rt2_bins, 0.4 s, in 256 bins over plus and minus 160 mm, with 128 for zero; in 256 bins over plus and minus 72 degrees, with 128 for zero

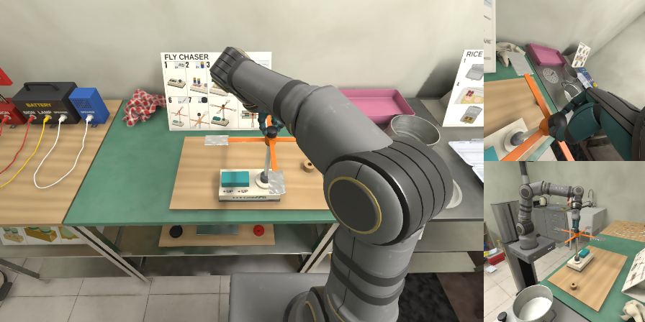R 464 87 283, 0 0 -100, 35 -94 0, 14, tips 14 20 105, 13 56 105, 5 38 53. Base. Head 1 50. Camera 17 160 698, 64 1 -77, 1 -100 0

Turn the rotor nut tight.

0 129 129 128 128 128 151 213 128 118 131 127 138 130 128 128 128 128 128 128 128 128
